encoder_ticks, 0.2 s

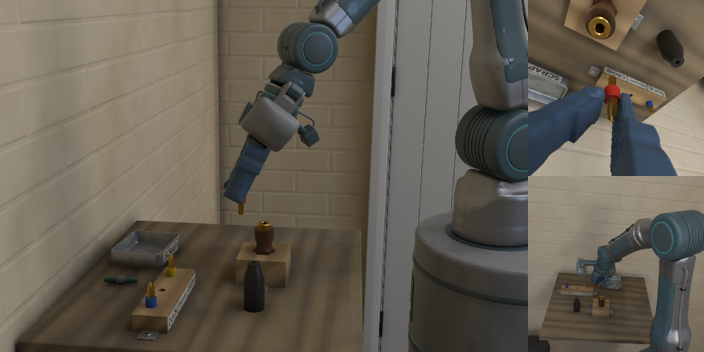R joints -46 6 128 0 19 16, 374 359 154, 32 34 -88, -53 84 13, 14. Torso joints 126. Camera -118 1258 449, 43 -87 -25, -90 -44 0
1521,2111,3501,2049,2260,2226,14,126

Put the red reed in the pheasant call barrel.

1539,2069,3569,2053,2241,2217,9,126
